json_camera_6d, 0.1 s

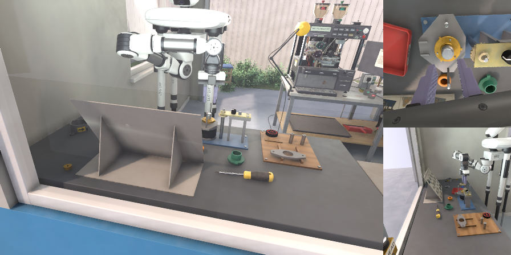R 79 -122 1031, -4 90 43, 100 4 0, 31. Base. Camera 517, 4 -90 -43
{"arm": {"position": [0.079, -0.122, 1.031], "rotation": [0.016, -0.426, 0.905, 0.999, 0.043, 0.003], "gripper": 0.031}, "base": [0.000, 0.000, 0.000]}

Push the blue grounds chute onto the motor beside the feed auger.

{"arm": {"position": [0.079, -0.126, 1.029], "rotation": [0.016, -0.427, 0.904, 0.999, 0.044, 0.003], "gripper": 0.031}, "base": [0.000, 0.000, 0.000]}
